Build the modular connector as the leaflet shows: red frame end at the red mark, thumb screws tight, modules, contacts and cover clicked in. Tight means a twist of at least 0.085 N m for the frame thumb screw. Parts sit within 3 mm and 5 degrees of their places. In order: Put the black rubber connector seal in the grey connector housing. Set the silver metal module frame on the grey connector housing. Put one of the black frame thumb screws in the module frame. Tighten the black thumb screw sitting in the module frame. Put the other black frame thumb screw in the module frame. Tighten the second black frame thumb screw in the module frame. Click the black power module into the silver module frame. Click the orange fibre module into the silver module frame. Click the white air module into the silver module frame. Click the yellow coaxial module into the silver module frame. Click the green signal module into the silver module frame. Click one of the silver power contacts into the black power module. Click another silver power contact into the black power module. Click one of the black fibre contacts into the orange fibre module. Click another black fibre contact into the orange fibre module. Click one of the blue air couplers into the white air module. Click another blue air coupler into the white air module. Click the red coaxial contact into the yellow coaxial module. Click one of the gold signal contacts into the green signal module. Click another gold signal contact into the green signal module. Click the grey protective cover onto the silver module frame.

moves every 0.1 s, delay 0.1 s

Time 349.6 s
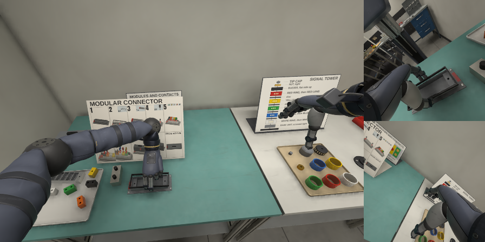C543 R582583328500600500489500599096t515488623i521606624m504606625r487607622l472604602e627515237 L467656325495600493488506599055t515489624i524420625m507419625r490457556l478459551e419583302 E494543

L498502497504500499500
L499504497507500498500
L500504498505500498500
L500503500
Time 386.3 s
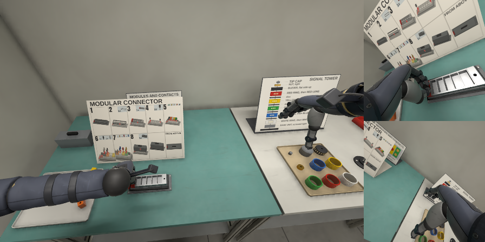C543 R582583328500600500489500599096t515488623i521606624m504606625r487607622l472604602e627515238 L450653323499600499517499401004t518462623i523444624m506443624r490460561l479460556e380584273 E494543

L498499501500551499500t500470485i498512495m499513493r500500497l500500498
L498499501500550499500t499472486l500500498e483470485
L498499501500545499500t498475488i498511495m500511494r500499497l500499498
L500500501500539499500t497477490i498510496m499511495l500499498e498469507
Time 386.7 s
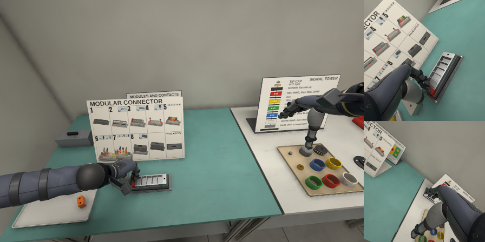C543 R582583328500600500489500599096t515488623i521606624m504606625r487607622l472604602e627515238 L450653323499600499448499415003t518462623i524443624m506443624r490460558l479460553e373572267 E494543

L500500501500534499500t497479490m500510495
L500499501500527499500t497479491i498509497r500499499l500499499
L499499502500521499500t497480491m501509495
Re500500500 L499499502500519500500i498508497r499498499e510480516
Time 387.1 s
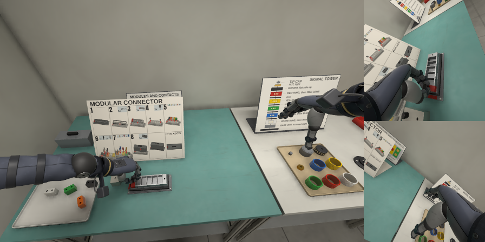C543 R582583328500600500489500599096t515488623i521606624m504606625r487607622l472604602e627515238 L450653323500600499417500444004t517462623i524444624m506443624r490459556l478458551e376559274 E494543

L499499502501518501500t495488495i499504498m500506497
L500500502500518500500t495487495i498505498e498514497
L500500502500524500500t496485494i498507497m499508496e496531492
L499499502500532500500t497479491i498509496m499510495e500537495
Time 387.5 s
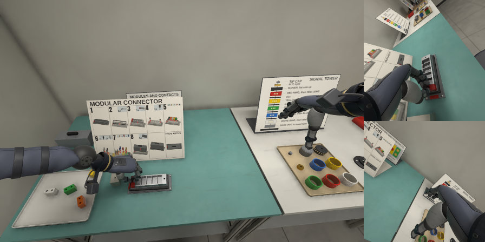C543 R582583328500600500489500599096t515488623i521606624m504606625r487607622l472604602e627515238 L450653323499600500404499471005t516463623i523443624m506442624r490457556l478458551e376563274 E494543

L499499502500538499500t499476489i498510496m499512495
L500499503500544499500t499474488i498511495m500513493
L501499503500549500500i498512495m500514493
L501499502500551500500t499473488i498513495m500515493
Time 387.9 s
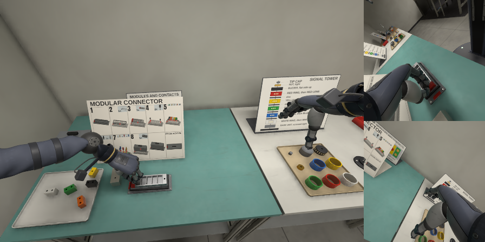C543 R582582328500600500489500599096t515488623i521606624m504606625r487607622l472604602e627515238 L450653324500600500406500533004t516462623i523444624m506442624r490457556l478458551e382572280 E494543

L501499502500551500500t499474488i498512495m499514493e534503534
L501500501500551501500t499476489i497510496
L501500501500552501500t498480491i497508497m498511495
L501500501500552501500t498482493i498507498m499510496e536497527
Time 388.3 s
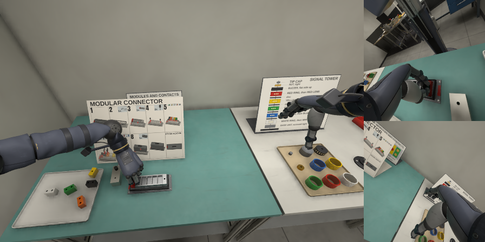C543 R582583328500600500489500599096t515488623i521606624m504606625r487607622l472604602e627515238 L450653324501600500454500589004t515462623i523444624m506442625r490457556l478458551e396574293 E494543

L502500500500550501500t498484493m500511495
L502499500500545502500t498485494i499507497m500510495e527492517
L501500500500537501500t498486495i498506498m500509496e523491514
L500499500500522501500t498487495i498505498
